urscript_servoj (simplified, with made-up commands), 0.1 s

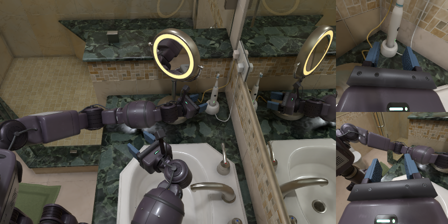R joints 103 27 -58 69 -21 73 -75, 611 165 321, -66 74 -14, 75 67 1, 56. L joints 53 47 -10 73 -11 -47 -120, 868 520 105, 84 50 -20, 51 -86 1, 56. Torso joints 169. Camera 672 -345 1087, 4 64 -77, 100 -5 1
right: servoj([1.7941, 0.4775, -1.0092, 1.2020, -0.3745, 1.2699, -1.3050])
right: rq_move(103)
left: servoj([0.9287, 0.8229, -0.1762, 1.2704, -0.1996, -0.8184, -2.0988])
left: rq_move(103)
set_torso([0.169])

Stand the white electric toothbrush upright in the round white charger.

right: servoj([1.7929, 0.4775, -1.0096, 1.2028, -0.3747, 1.2690, -1.3050])
left: servoj([0.8964, 0.8340, -0.1697, 1.3477, -0.1900, -0.8672, -2.1010])
